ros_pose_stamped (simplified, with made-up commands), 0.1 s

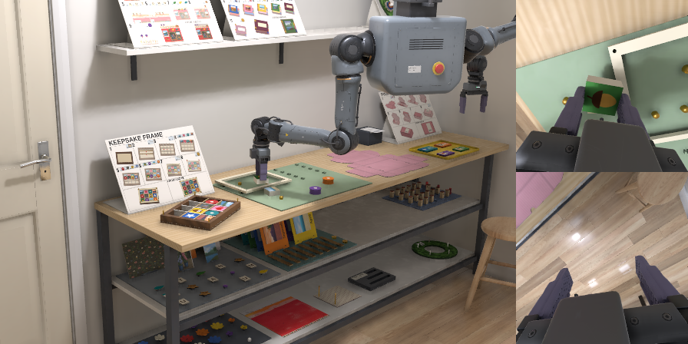R 389 -533 304, 0 0 -100, 0 -100 0, 94. L 314 481 90, 0 0 -100, 100 -1 0, 49. Base. Camera -2294 1259 908, 92 -27 -28, -28 -96 1
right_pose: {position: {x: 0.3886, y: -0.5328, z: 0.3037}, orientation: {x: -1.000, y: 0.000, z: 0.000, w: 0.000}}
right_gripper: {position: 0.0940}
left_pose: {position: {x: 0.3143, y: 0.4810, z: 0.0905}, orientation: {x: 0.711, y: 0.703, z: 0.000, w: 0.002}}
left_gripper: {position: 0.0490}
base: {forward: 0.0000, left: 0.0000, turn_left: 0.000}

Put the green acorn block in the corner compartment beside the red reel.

right_pose: {position: {x: 0.3886, y: -0.5327, z: 0.3037}, orientation: {x: -1.000, y: 0.000, z: 0.000, w: 0.000}}
left_pose: {position: {x: 0.3011, y: 0.5438, z: 0.0910}, orientation: {x: 0.637, y: 0.771, z: -0.001, w: -0.003}}
left_gripper: {position: 0.0391}
